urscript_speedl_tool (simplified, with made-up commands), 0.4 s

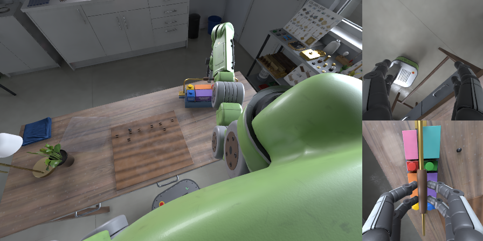R 180 584 623, 0 100 0, 2 0 -100, 15, tips 18 -15 146, 18 15 146, -18 15 146, -18 -15 146. L -532 663 -338, 0 100 0, -84 0 55, 126, tips 18 74 147, 18 -74 147, -18 -74 147, -18 74 147. Base. Head -30 60. Camera 788, 0 87 50, 100 0 0

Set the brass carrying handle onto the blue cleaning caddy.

right: speedl(in_tool([0.001, 0.002, 0.007, 0.00, 0.00, 0.00]), a=5)
right: rq_move(255)
right: set_thumb([0.000, 0.000, 0.000])
right: set_index([0.000, 0.000, 0.000])
right: set_middle([0.000, 0.000, 0.000])
right: set_ring([0.000, 0.000, 0.000])
left: speedl(in_tool([0.000, 0.000, 0.000, 0.00, 0.00, 0.00]), a=5)
left: rq_move(0)
left: set_thumb([0.000, 0.000, 0.000])
left: set_index([0.000, 0.000, 0.000])
left: set_middle([0.000, 0.000, 0.000])
left: set_ring([0.000, 0.000, 0.000])
set_base([0.000, 0.000, 0.000])
set_head([0.00, 0.00])
